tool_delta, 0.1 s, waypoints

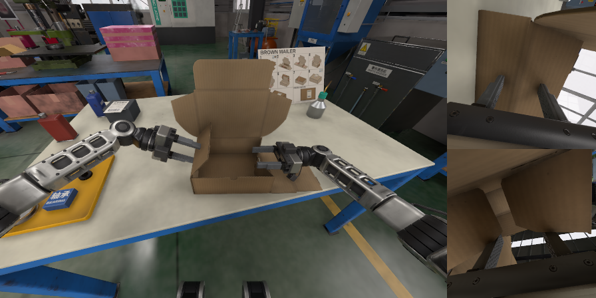R 116 359 348, -100 -1 -3, 3 -9 -100, 67. L -99 347 355, 91 42 3, 42 -91 1, 60. Base. Head 0 43. Camera 448, 0 68 73, 100 0 0

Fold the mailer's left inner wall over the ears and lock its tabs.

R512499498501502501501 L501499508518502500499 B500500500 E501500
